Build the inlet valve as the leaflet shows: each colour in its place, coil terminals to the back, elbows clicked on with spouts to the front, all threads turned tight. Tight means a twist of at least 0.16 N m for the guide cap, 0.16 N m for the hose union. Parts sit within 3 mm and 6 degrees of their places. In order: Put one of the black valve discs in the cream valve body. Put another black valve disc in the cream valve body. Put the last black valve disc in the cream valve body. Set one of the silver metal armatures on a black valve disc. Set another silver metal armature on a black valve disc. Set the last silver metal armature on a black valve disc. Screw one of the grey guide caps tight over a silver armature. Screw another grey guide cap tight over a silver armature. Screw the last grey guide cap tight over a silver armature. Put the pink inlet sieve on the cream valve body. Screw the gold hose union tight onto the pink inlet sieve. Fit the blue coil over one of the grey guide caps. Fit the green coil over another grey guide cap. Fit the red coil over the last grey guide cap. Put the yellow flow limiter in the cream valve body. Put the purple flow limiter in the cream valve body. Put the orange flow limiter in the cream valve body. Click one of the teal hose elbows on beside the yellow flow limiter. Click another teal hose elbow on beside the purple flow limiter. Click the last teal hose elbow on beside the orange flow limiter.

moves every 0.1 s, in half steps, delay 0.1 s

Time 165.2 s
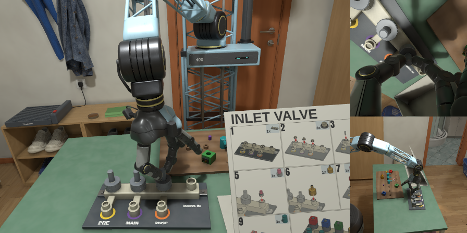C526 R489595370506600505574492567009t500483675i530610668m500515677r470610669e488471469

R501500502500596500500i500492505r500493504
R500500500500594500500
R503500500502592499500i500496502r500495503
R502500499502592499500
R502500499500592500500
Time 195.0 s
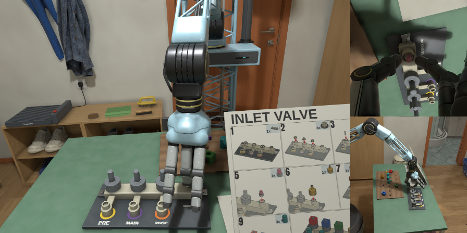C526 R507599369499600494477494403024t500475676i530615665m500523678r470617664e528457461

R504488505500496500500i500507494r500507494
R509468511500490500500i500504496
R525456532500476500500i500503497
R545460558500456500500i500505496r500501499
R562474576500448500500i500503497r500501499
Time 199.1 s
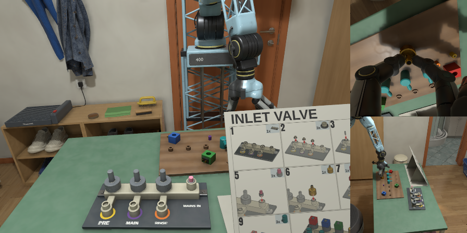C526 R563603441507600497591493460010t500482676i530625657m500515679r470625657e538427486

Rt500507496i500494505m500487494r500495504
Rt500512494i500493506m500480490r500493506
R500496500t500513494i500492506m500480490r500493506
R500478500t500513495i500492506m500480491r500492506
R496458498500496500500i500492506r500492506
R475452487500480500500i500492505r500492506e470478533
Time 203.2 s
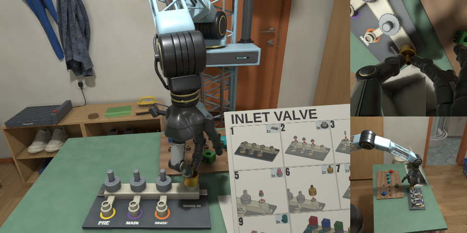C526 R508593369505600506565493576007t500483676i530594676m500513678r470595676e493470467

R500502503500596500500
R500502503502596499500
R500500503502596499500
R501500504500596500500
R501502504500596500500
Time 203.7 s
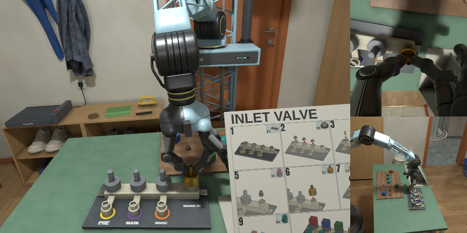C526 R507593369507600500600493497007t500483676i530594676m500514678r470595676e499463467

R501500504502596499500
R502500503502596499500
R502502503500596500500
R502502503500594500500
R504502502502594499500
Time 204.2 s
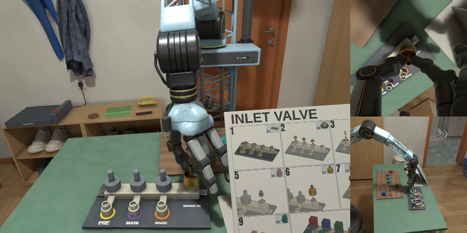C526 R507593369504600494560493421007t500484676i530594676m500514678r470595676e511456467

R504502502502596499500
R504500502500594500500
R504502502500584500500
R504502502500566500500
R504500502500536500500
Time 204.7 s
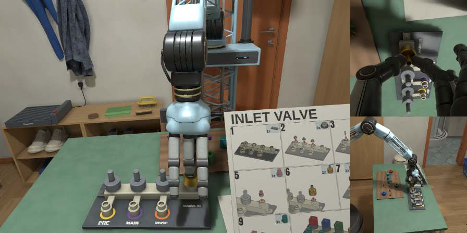C526 R507593369500600493482493402007t500484676i530594676m500514678r470595676e525453464

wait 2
R503502500t500512495m500482492r500499500
Rt500505498m500492497
Rt500499500m500500501r500501500
Rm500501500r500501500
Rt500499500
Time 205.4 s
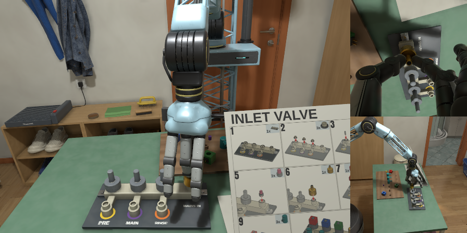C526 R507593369499600493473493404009t500483676i530594676m500515679r470596676e528453464

Rt500499500m500500499
Rt500498500m500501499
Rt500494500i500506497m500505499r500505497
Rt500491500i500518491m500510499r500515491
Ri500520489m500508500r500521487
Ri500518488
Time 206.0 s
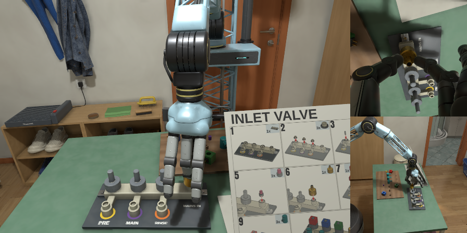C526 R508593369499600493473493404023t500476676i530606671m500522677r470604671e528453464

Rt500498500i500511491m500501501r500514490
Ri500510492r500509493
R501500504507480499500r500507494
R499498508514450499500i500504496
R498500507512426499500i500501499
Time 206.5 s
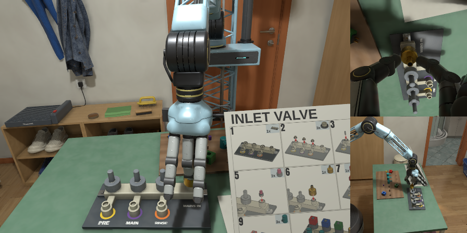C526 R508593370499600497484497401029t500473676i530624658m500525678r470623658e527454464

R497500502504414499500i500501499
R498498501500408500500
R500498500500406500500
R500500500500406500500
R499500498499408498500
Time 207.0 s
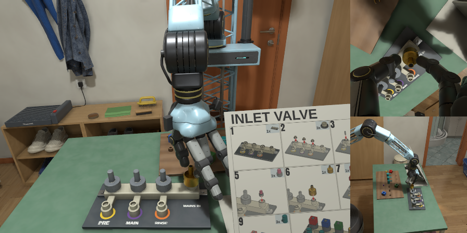C526 R508593370500600500563500422029t500473676i530625657m500525678r470624657e517456464

R499500498498410497500e446512512
R498500497496412495500
R498500497498412494500
R499500496498412494500
R499502496501412494500
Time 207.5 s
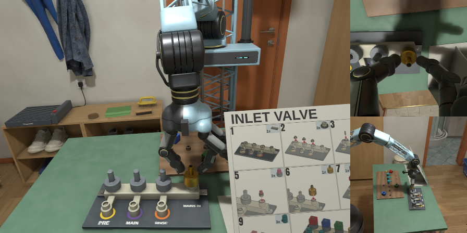C526 R507593370504600500600496496029t500473676i530625657m500525678r470625657e503460467

R498500494501412494500
R499500496502410496500
R500500497500408497500
R502500499500412500500
R500500500498422501500
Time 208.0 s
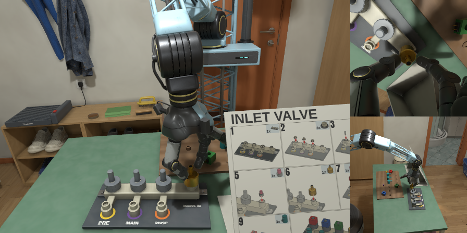C526 R507593369505600506568492573029t500473676i530625657m500525678r470625657e494469467

R503500500500444500500
R500500500500474500500
hold
hold
hold
Rt500503500m500496500
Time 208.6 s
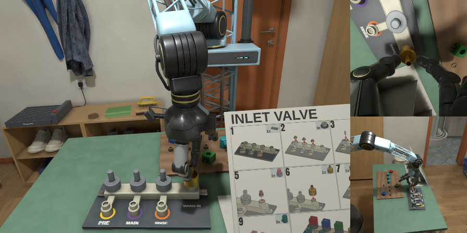C526 R507593369503600507540493591029t500473676i530625657m500525678r470624657e492471467

R503500500t500505500m500494500
Rm500494500
Rt500505500m500494500
Rt500505500m500494500
Rt500505500m500494500
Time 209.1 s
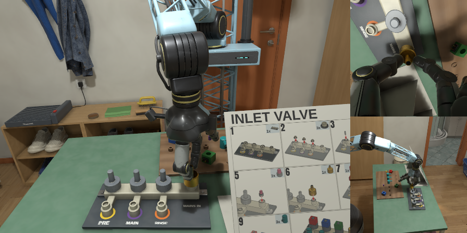C526 R508593369503600507540493591017t500478676i530625657m500518679r470624657e492471467

Rt500505500m500494499
Rt500501500m500494499
Rt500503499i500499501m500494498r500499501
Rt500508496i500494505m500487494r500494505
Rt500513494i500493506m500480490r500493506
Ri500492506m500480490r500492506
R500498500500516500500t500513495i500492506m500480491r500492506
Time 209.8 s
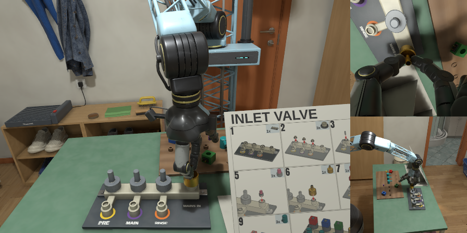C526 R508593369503600507540493591008t500482675i530620661m500513678r470620661e492471467

R500498500500544500500i500492506r500492506
R500498500500570500500i500492505r500492505
R498500501500586500500i500492505r500492505
R498500501502592499500i500492505r500492505
R498500501502594499500i500492505r500492505
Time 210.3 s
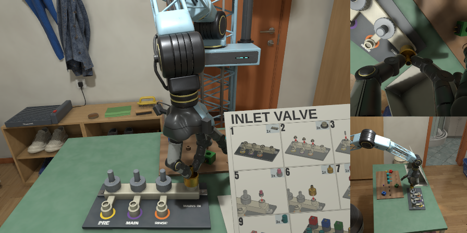C526 R508593369505600504578493563007t500483675i530608669m500513678r470608669e495468467

R498500501500594500500i500492505r500492505
R500500503500594500500i500493504r500494503
R500500503502594499500
R500500503502594499500
R501500502500594500500i500499500r500497501
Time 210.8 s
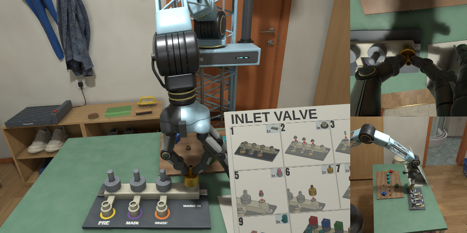C526 R507593369507600499598493479007t500483675i530598675m500513678r470598675e503461467

R501500502500594500500
R501500502502594499500
R501500502502594499500i500498501
R501500502500594500500
R501500502500594500500
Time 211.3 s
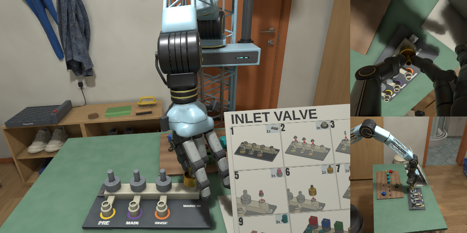C526 R507593369504600495545493411007t500483675i530596676m500513678r470595676e515455466

R501500502500586500500
R501502502500576500500
R501500502500550500500
R501500502501520502500
hold
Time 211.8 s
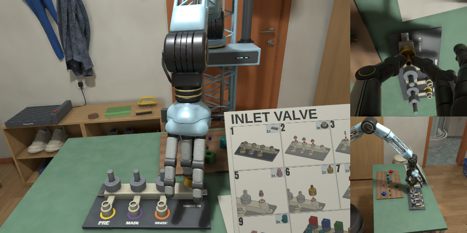C526 R507593369499600493474493404007t500483675i530595677m500513678r470595676e527454464

hold
Rt500508497m500486494
Rt500502499m500497499
Rt500499500m500501500
hold
Rt500499500
Rt500498500m500500499
Rt500496500m500503500
Rt500492500i500512493m500509499r500512494
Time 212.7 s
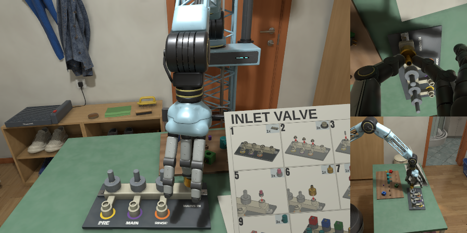C526 R507593369498600494473494404012t500481676i530595677m500516678r470595676e528454463

Rt500492500i500517491m500510499r500519489
Rt500495500i500519489m500507500r500523486
Ri500517488m500503500r500516489
Ri500512491r500511491
R501500502502492499500i500509492r500505495
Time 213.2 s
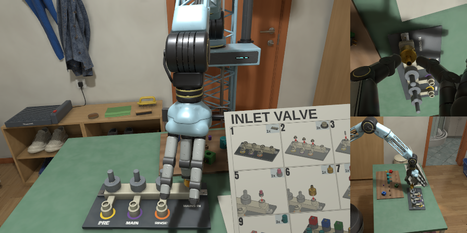C526 R507593369498600494473494404029t500473676i530617664m500525678r470620662e528454463

R499500506509466498500i500505495
R499498508512438499500i500502498r500508493
R498498504507418499500i500503497
R498498501503408500500i500503497r500505496
R498498501500406500500i500505496
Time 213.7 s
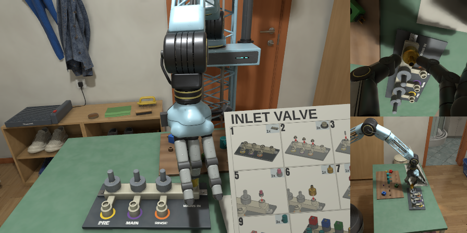C526 R507593370500600500523500403029t500473676i530620661m500525678r470625657e522456463

R500500500500406500500
R500500500499408498500i500505496
R500500497499410498500i500504496e449514512
R498500497498410497500i500502498
R498500497498410494500
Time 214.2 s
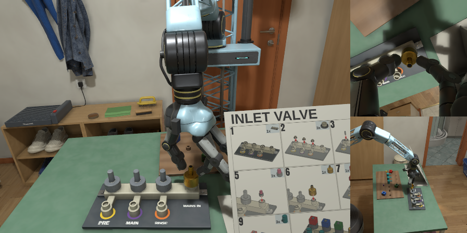C526 R508593370501600500590499456029t500473676i530624658m500525678r470624657e510458466

R499498496498410494500
R499500496499410493500
R499502496501410494500
R499502496502410496500
R502500499500408497500
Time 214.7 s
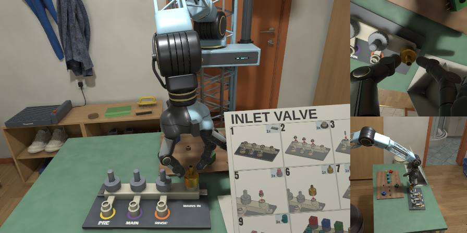C526 R507593369506600503592493539029t500473676i530625657m500525678r470624657e497465467

R502500499499410498500
R500500500500418500500
R500500500500434500500
R502500499500462500500
hold
